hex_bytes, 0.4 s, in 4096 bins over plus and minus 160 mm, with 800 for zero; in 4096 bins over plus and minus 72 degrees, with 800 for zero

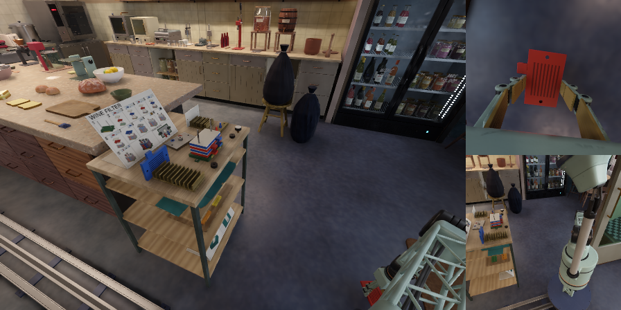R 852 1377 461, 1 100 1, -100 1 2, 93. Base. Head -16 37. Camera 1465, 0 60 80, 100 0 0

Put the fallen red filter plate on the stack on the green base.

803804790800800800890800800800800800
